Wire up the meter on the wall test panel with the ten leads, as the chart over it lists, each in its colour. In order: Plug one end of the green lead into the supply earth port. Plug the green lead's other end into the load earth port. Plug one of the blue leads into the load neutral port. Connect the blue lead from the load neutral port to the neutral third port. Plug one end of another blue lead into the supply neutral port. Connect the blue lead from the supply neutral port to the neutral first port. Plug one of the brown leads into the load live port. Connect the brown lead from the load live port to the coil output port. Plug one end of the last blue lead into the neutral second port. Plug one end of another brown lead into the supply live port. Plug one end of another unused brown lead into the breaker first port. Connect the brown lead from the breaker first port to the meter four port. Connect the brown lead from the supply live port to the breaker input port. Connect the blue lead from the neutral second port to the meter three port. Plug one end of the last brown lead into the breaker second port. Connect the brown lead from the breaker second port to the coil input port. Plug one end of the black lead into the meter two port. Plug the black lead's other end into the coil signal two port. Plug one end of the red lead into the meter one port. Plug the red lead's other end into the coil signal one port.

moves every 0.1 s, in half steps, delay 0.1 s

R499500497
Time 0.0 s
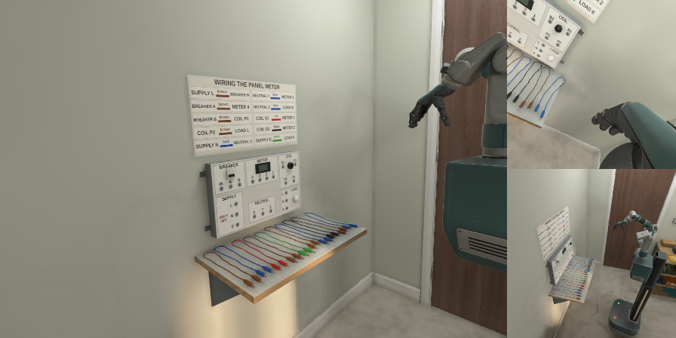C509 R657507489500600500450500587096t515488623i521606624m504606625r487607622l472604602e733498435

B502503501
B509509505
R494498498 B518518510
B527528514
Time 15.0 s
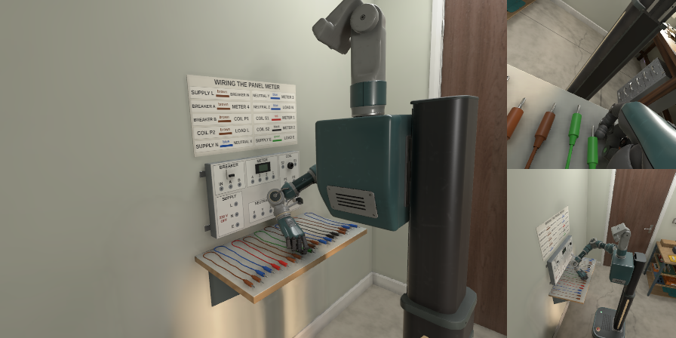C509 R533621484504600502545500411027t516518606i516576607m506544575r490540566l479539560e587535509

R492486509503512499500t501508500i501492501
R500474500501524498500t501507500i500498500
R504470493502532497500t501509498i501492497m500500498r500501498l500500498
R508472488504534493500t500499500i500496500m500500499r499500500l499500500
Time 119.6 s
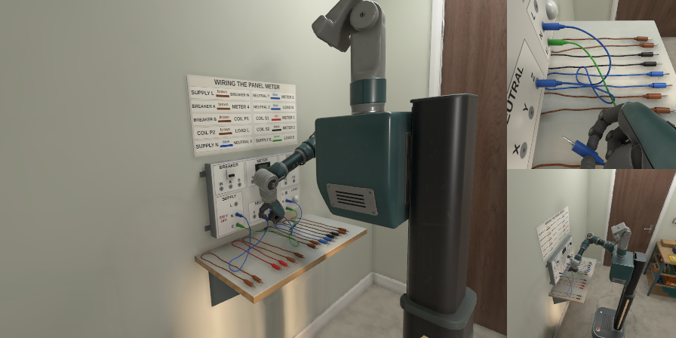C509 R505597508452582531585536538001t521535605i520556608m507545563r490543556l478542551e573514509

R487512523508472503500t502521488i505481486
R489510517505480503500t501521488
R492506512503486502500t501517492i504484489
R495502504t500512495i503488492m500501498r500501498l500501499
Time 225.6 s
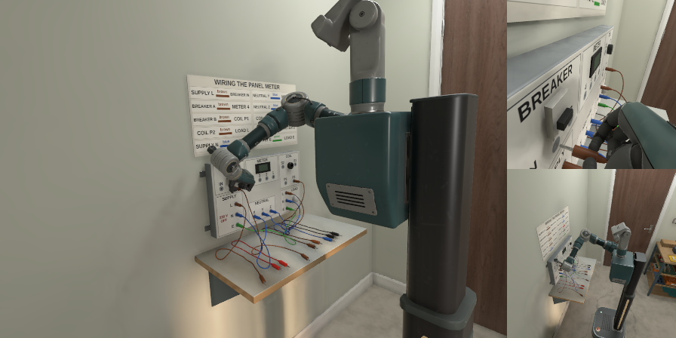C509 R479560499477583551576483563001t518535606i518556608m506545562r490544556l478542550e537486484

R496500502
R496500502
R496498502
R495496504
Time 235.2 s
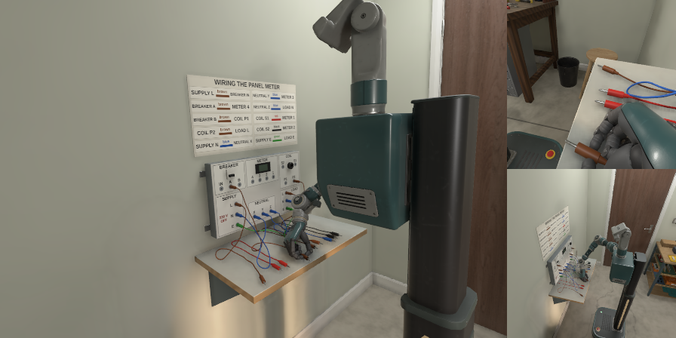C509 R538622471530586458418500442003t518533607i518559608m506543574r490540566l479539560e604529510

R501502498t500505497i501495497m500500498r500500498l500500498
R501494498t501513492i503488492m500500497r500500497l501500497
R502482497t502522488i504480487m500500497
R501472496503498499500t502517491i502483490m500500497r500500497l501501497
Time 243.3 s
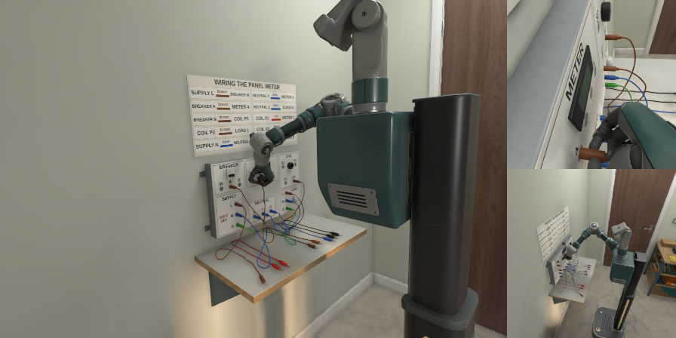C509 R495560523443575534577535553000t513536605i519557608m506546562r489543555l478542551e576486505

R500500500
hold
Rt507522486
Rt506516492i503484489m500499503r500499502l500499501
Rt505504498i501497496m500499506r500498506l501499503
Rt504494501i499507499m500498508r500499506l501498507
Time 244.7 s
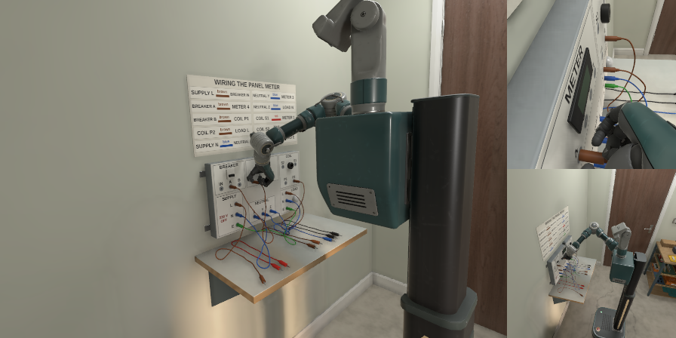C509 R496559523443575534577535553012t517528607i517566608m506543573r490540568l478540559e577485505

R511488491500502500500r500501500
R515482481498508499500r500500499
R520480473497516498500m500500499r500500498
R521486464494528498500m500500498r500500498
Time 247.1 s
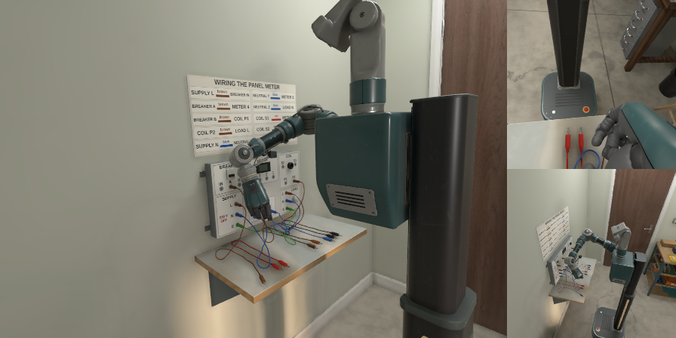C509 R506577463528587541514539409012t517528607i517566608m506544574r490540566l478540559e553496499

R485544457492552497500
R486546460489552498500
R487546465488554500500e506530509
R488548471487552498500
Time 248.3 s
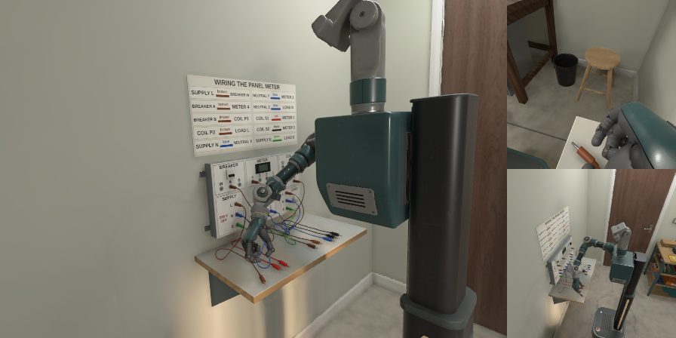C509 R501608443535588467419510442012t517528607i517566608m506544574r490540566l478540559e565522507

R504524498487520508500
R501512498494512506500
hold
R499500497500500500500
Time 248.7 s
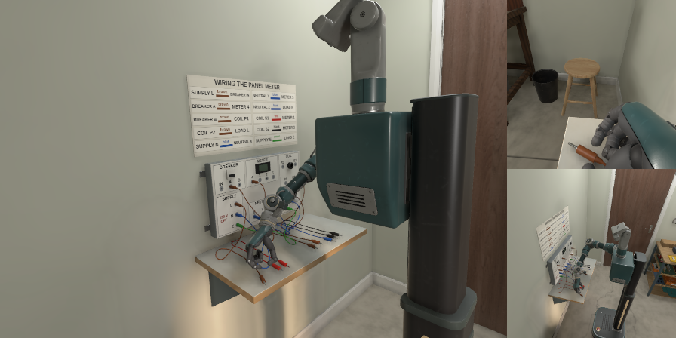C509 R501613442523586454410501455012t517528607i517566608m506544574r490540566l478540559e573530508

hold
hold
R496508492
R490518486
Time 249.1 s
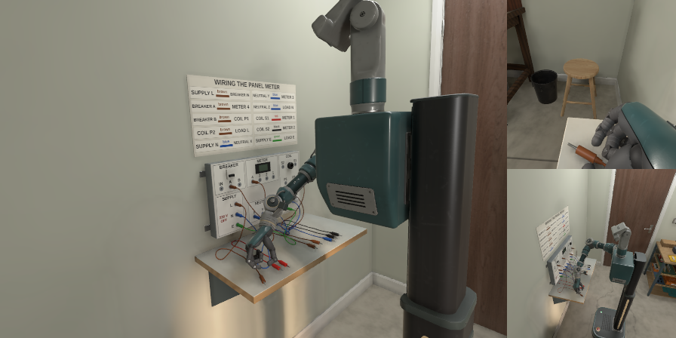C509 R501613442523586454410500456012t517528607i517566608m506544574r490540566l478540559e573530508

R487524484
R488526485
R492526490
R497522493
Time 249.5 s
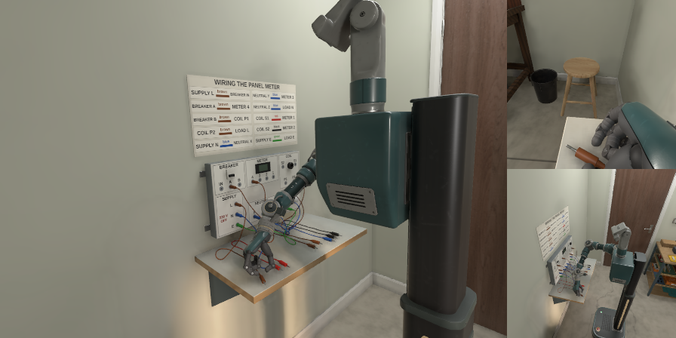C509 R499618440523586454411501455012t517528607i517566608m506544574r490540566l478540559e569534506

R499518497
R501514498t500503500i500497500
R499510497t501505500i501495500
Ri501495500
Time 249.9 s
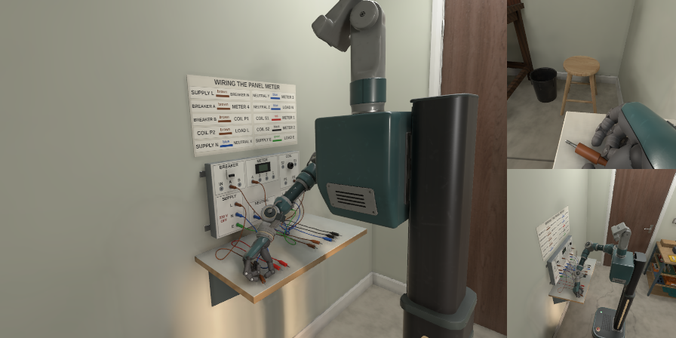C509 R499622439523586454411500455011t517529607i517565608m506544574r490540566l478540559e569537505

Rt500503500i501494500
Ri500495500
Rt499502500i500495500
Rt499499499i500498499
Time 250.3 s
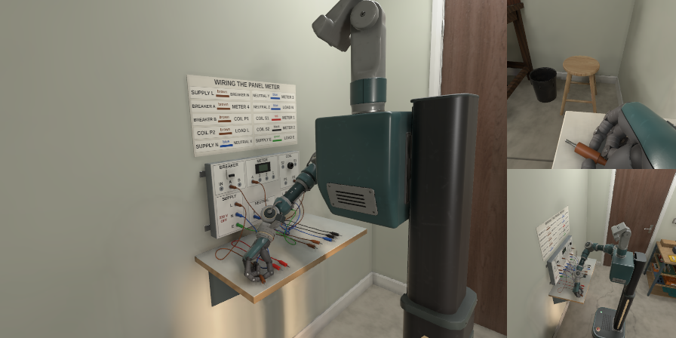C509 R498622439523586454411500455004t519533607i518559608m506543574r490540566l478540559e569537505

Rt500504497i501494497m500500498r500500498l501500499
Rt501511494i502489493m500500497r500500497l501500497
R503500499t502517491i504483490m500500497r500500497
Rt502517491m500500497r500500497l500500498
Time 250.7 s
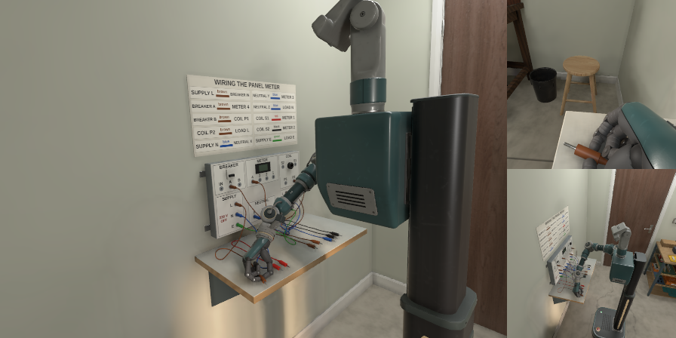C509 R498622439523586454411500455001t518534605i519557607m506543572r490540565l479540558e569537505

Rt501515493i503485491m500500497r500500497l500500498
Rt501511495i503489494m500500497r500500497l500500498
Rt501507497i502492496m500500497r500500497l501501498
Rm500500497r500500497l501501498
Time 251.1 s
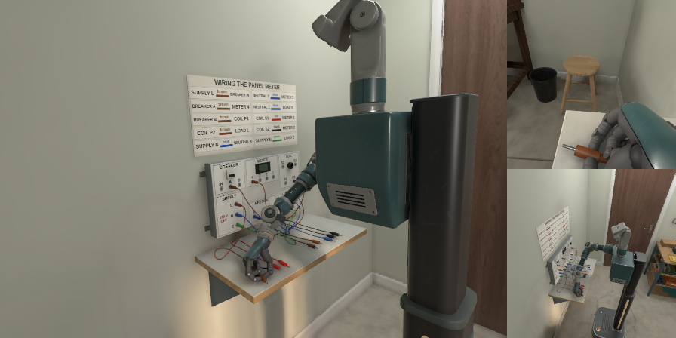C509 R499622439523586454411500455000t518535606i522557608m506544568r490540561l479540555e569537505

Rt501510495i495490495m500500497l500501498
Rt502512494i500487493m500500497r500501498l500500498
Rt501508496i501491495r500501498l500500498
Rt501510495i502489494m500501498l500501499
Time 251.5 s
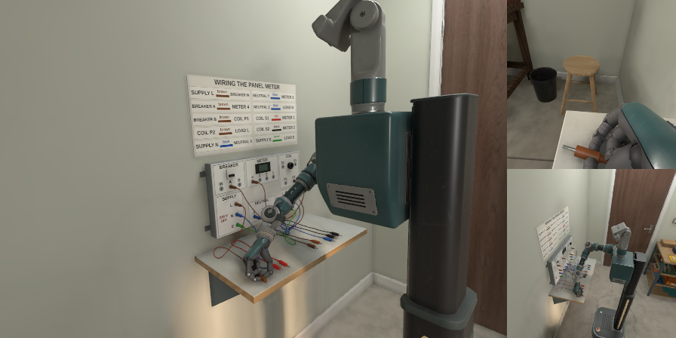C509 R498622439523586454411500455000t517535606i518556608m506544565r490540558l479541552e569537505

R499500497t502514493i503486492r499501499
R501492496t503519489i504482487
R501480496t503521487i505480485r500502499
R501470496503498499500t503517490i504483488m500501499l500500499
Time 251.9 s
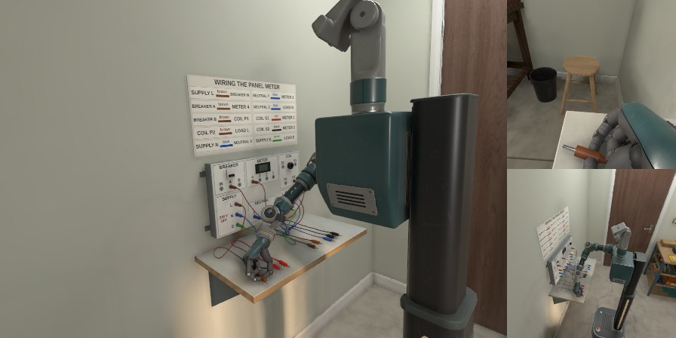C509 R499622439523586454411501455001t517535606i519556608m506545563r490541557l478542551e569536505

R499464494505494496500t502513493i503487492r500501498
R497462493510486492500t501511495i502489494r499501499
R497460491518476488500
R493458493523468487500
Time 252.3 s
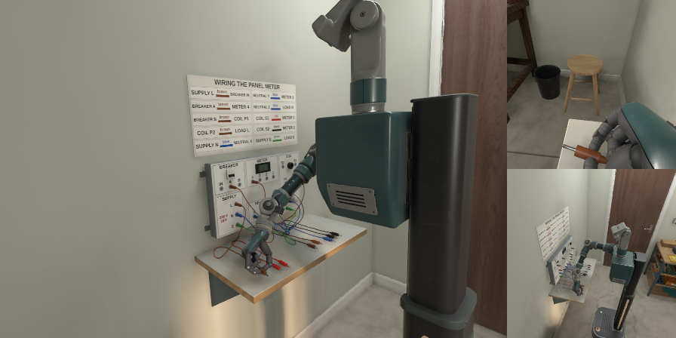C509 R499615439528587459413505451001t517535606i518556608m506545562r490543555l478542550e565528506

R492456495528462487500t502512493i503487492m500500501e431434474
R492454497529458488500t502512494i502488493e439438469
R494452498528454490500t502511494
R494452498529452493500t502514493i501486491
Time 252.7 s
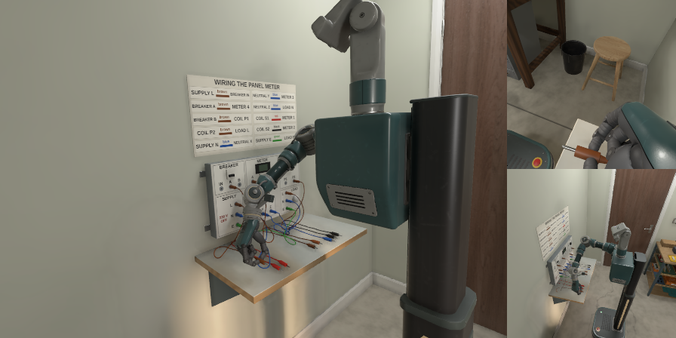C509 R498606440544589487430524433001t517535606i520556608m506545562r489543555l478542550e551513501

R494452501527452496500t504516491i497486490
R494454506524452499500t505519489i498484489
R495454508524452504500t505521487i502481487
R493456510523450505500t505520487i504482487
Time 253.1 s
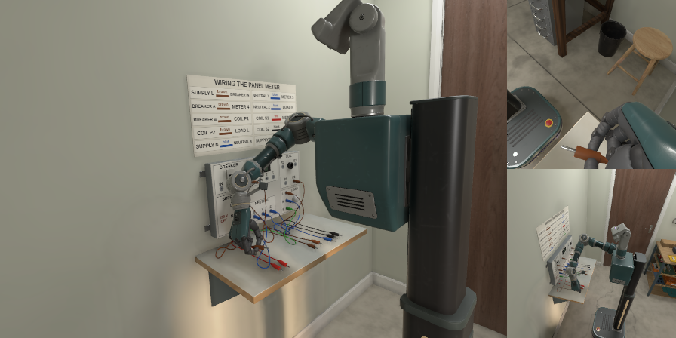C509 R496595443545587521458541419001t516535606i519556608m506545563r489543555l478542550e541502492

R494458513520448506500t504516491i503486491m500500499
R493458517517448507500t503511494i502490494
R494458520513448509500
R493458522511448509500
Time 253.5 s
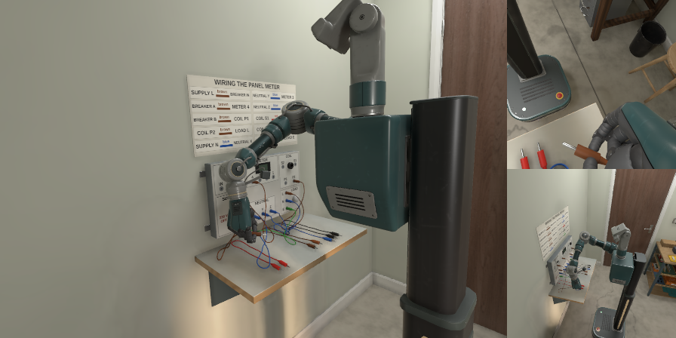C509 R494585448528583548489553416001t517535606i519556608m506545562r489543555l478542550e537492487

R492460523509448508500i501489493m500500501
R491462528507448507500
R490464529506446506500
R489466531507446504500
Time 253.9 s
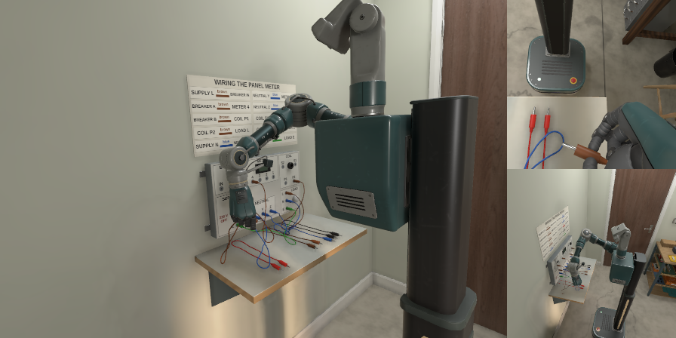C509 R491576454501581559518558421001t518535606i519556608m506545562r489543555l478542550e540487487

R488468533508446503500
R485472533506446502500
R485474533507446500500e513486509
R484476535511446502500
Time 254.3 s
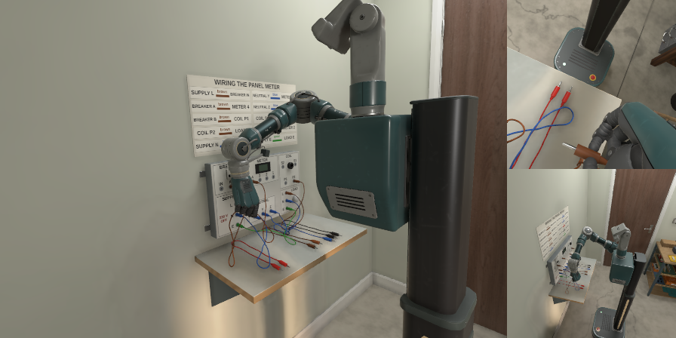C509 R487569461475578557547561437001t518535606i519556608m506545563r489543555l478542550e545484489

R483478537512446503500
R483482537514448504500
R480482537514448507500
R480486537514448512500
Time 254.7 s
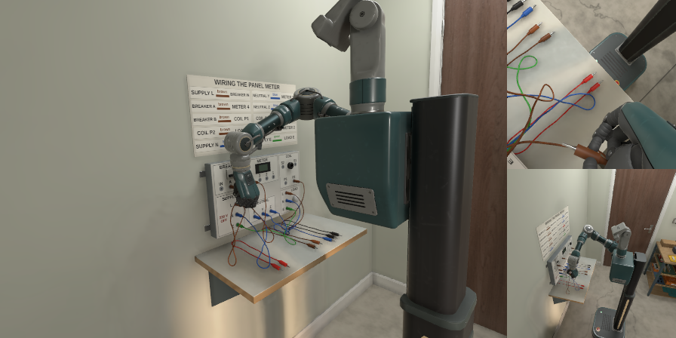C509 R482564469452573549566566465001t518535606i519556608m506545563r489543555l478542550e549481491

R479488539515450514500
R481490540513452516500
R479492539511452519500
R479496536507454522500e551512529
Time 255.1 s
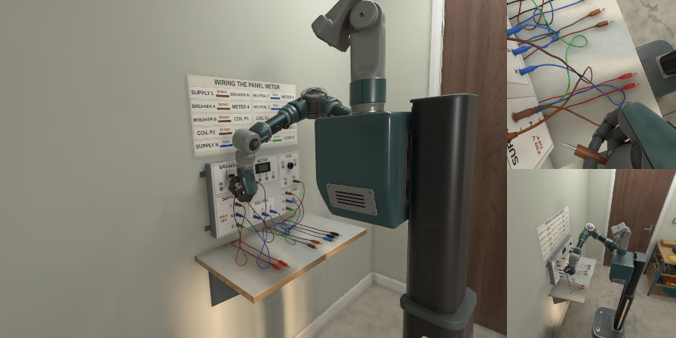C509 R477561478430563533567574498001t518535606i519556608m506545563r489543555l478542550e557481496

R480498535506456520500
R481498533504462519500
R481498528502468518500
R486500522500474514500
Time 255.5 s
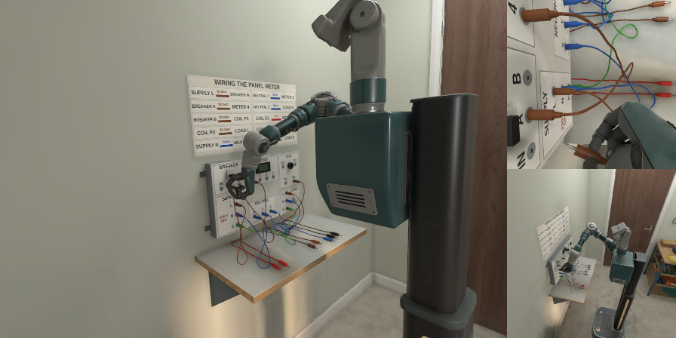C509 R472561485415551509552583521001t518535606i519556608m506545563r489543555l478542550e568485502

R488500514501480510500
R494498506501488506500
R498500499501496503500
R499500497
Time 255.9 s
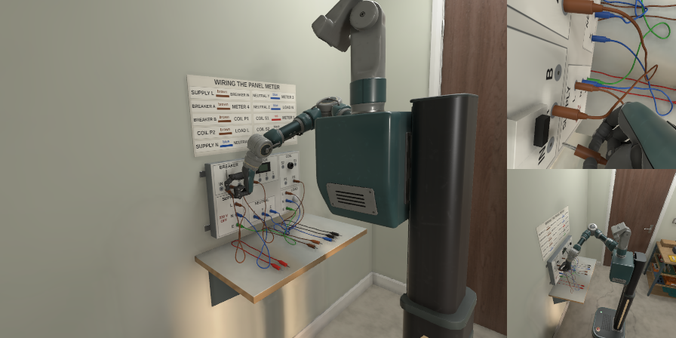C509 R469560488410544495541586528001t518535606i519556608m506545563r489543555l478542550e573489505

hold
hold
hold
hold
R497498501500494500500
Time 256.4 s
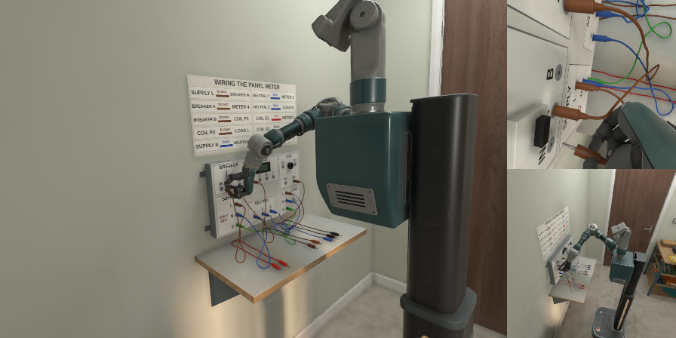C509 R469561488410544495541587528001t518535606i519556608m506545563r489543555l478542550e573489505

R492498504500488500500
R491500506500486500500
R492500504502488501500t502513493i503487492
R494498501502492501500t502515492i503485491
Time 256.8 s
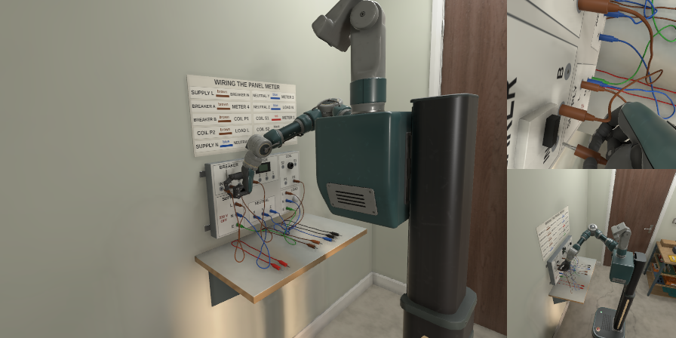C509 R468561489411544489539587531001t518535606i519556608m506545563r489543555l478542550e574490506

Rt502518490i504483489
Rt502520489i504481487
Rt503522487i505479485
R499500497500500500500t504524485i506477483
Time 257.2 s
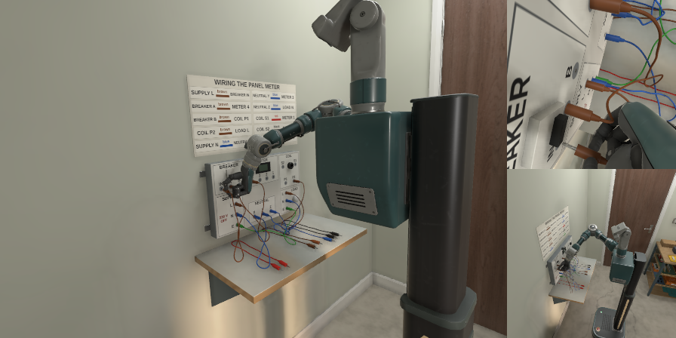C509 R467561489411544486538587532001t517535606i519556608m506545563r489543555l478542550e575491506

Ri505477483
R499498497498500499500
R497498498498502496500
R496500499498502496500
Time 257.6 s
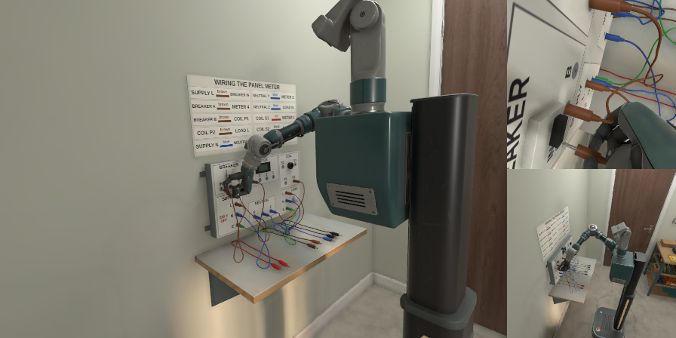C509 R467561489411543486538587532000t517535606i519556608m506545563r489543555l478542550e575491506

R494500501
R495498504
R497496505
R498496506502502501500
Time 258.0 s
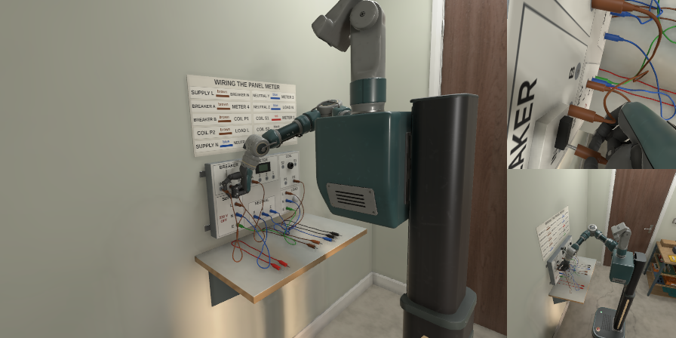C509 R467561490412545487539587530000t517536606i519556608m506545563r489543555l478542550e574491506

R497496508503508502500e498490496
R496496509507514504500
R493496510510520507500
R491496511510520507500
